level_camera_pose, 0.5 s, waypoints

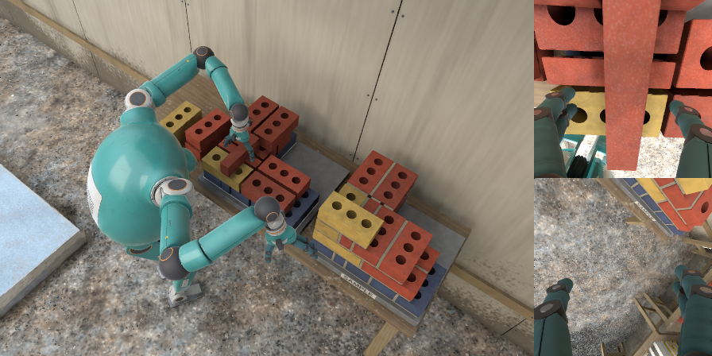R 118 1238 620, 34 93 -12, 94 -35 0, 126, tips 0 -75 146, 12 74 147, -12 74 147. L -65 1478 1234, -1 100 0, 79 0 -61, 121, tips 0 70 145, 12 -68 147, -12 -68 147. Base. Camera 1704, 3 80 59, 100 -4 0
R529809405534593488594465500126t500500500i500500500m500500500 L484870559499600500579500439121t500500500i500500500m500500500 B500500500

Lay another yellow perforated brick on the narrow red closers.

L484855558500600500579500439121t500499500
